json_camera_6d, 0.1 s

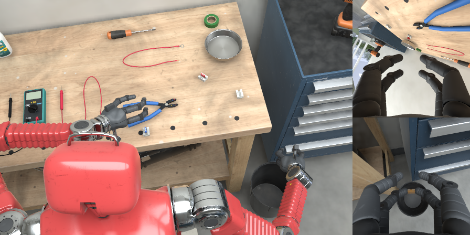R 467 154 1728, 8 -30 95, 100 4 -7, 30, tips 18 -23 147, 18 23 147, -18 14 145, -18 -15 145. L -127 -46 1388, 64 -42 64, -76 -21 62, 33, tips 18 24 147, 18 -25 147, -18 -25 146, -18 24 147. Camera 2243, -5 -47 -88
{"right": {"position": [0.467, 0.154, 1.728], "rotation": [0.012, -0.955, -0.298, 0.997, 0.035, -0.073], "gripper": 0.030, "thumb": [0.018, -0.023, 0.147], "index": [0.018, 0.023, 0.147], "middle": [-0.018, 0.014, 0.145], "ring": [-0.018, -0.015, 0.145]}, "left": {"position": [-0.127, -0.046, 1.388], "rotation": [0.123, 0.883, 0.452, -0.758, -0.211, 0.618], "gripper": 0.033, "thumb": [0.018, 0.024, 0.147], "index": [0.018, -0.025, 0.147], "middle": [-0.018, -0.025, 0.146], "ring": [-0.018, 0.024, 0.147]}}

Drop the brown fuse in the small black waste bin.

{"right": {"position": [0.472, 0.175, 1.769], "rotation": [0.005, -0.955, -0.296, 0.996, 0.030, -0.081], "gripper": 0.030, "thumb": [0.018, -0.023, 0.147], "index": [0.018, 0.023, 0.147], "middle": [-0.018, -0.004, 0.136], "ring": [-0.018, 0.004, 0.136]}, "left": {"position": [-0.127, -0.046, 1.389], "rotation": [0.123, 0.884, 0.452, -0.757, -0.210, 0.618], "gripper": 0.033, "thumb": [0.018, 0.024, 0.146], "index": [0.018, -0.025, 0.146], "middle": [-0.018, -0.025, 0.147], "ring": [-0.018, 0.025, 0.146]}}
